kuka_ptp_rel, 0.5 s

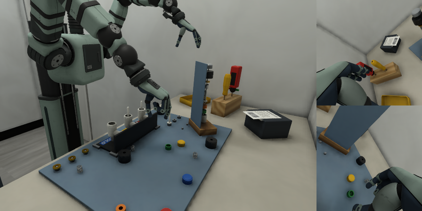R joints 149 20 -2 109 3 -2 -22, 548 -292 120, 1 1 -100, 100 4 1, 24, tips 13 13 104, 12 64 105, 6 36 62, -8 34 55. L joints 158 4 27 87 30 -34 -6, 572 114 318, 0 0 -100, -100 0 0, 81, tips 13 10 103, 18 -89 104, 3 -89 105, -11 -90 102. Torso joints 651. Base. Camera 691 -817 352, -25 91 -34, 96 27 2

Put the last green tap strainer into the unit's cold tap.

R: PTP_REL {A1 -16.05, A2 1.21, A3 1.97, A4 -11.71, A5 -4.47, A6 2.24, A7 -3.03}
R: GRIP(22.4)
R: SET_thumb({thumb_x 0.0, thumb_y 2.0, thumb_z -0.1})
L: PTP_REL {A1 0.15, A2 0.07, A3 0.03, A4 0.19, A5 0.02, A6 0.06, A7 0.03}
